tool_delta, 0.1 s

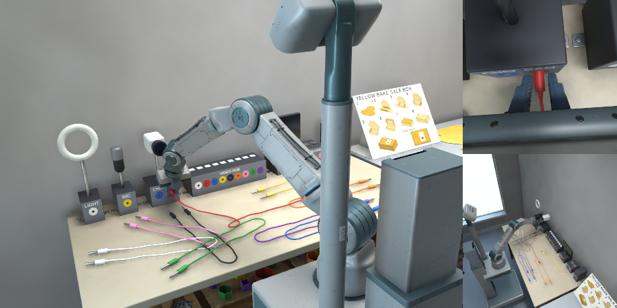R -262 649 1370, -22 86 46, 91 0 42, 22. Base. Camera 703, -2 35 94, 100 6 0

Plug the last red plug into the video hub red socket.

R500501489 B500500500
